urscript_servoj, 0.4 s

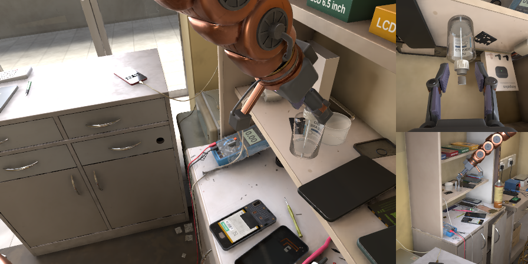R joints 26 7 0 27 -2 3 4, 622 -283 998, 57 -29 -77, 46 89 0, 45. Torso joints 555. Camera 198 -353 1266, 64 47 -61, 54 -84 -8
servoj([0.4567, 0.1301, -0.0058, 0.4686, -0.0357, 0.0597, 0.0633])
rq_move(135)
set_torso([0.555])

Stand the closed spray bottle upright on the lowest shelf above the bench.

servoj([0.4408, 0.0811, -0.0154, 0.5066, -0.0228, 0.0576, 0.0774])
rq_move(101)
